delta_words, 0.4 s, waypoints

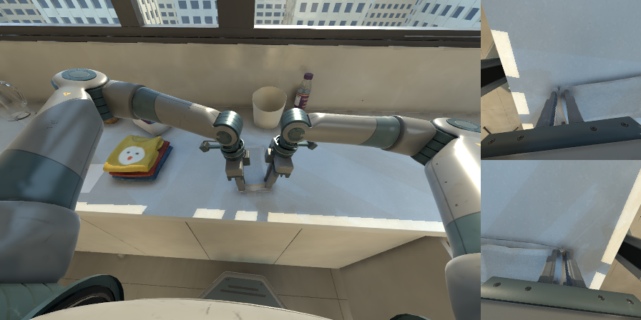R 105 505 346, -14 99 -1, 0 -1 -100, 21. L 4 506 337, 14 99 0, 0 0 100, 21. Base. Head 6 48. Camera 525, 0 74 67, 100 0 0

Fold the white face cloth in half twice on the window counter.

R down 3 away 2 tipaway 0 close 5 L left 1 down 2 away 2 tipaway 0 close 6 B500500500
